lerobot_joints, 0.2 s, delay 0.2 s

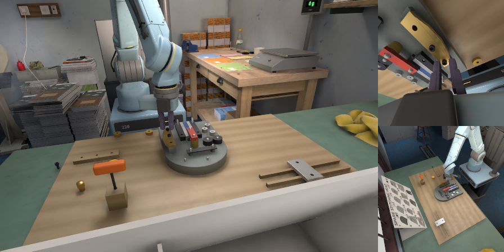R joints -5 26 12 122 -20 37 39, 462 105 78, 0 0 -100, -41 -91 0, 15. Torso joints 506. Camera 1021 46 349, -88 19 -44, 23 97 -4
{"j1.pos": -5.2, "j2.pos": 26.5, "j3.pos": 11.9, "j4.pos": 122.1, "j5.pos": -19.6, "j6.pos": 37.5, "j7.pos": 38.8, "grip.pos": 20, "t1.pos": 506.0}

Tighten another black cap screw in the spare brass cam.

{"j1.pos": 6.8, "j2.pos": 27.9, "j3.pos": 27.2, "j4.pos": 123.2, "j5.pos": -33.0, "j6.pos": 39.1, "j7.pos": -3.5, "grip.pos": 20, "t1.pos": 506.1}
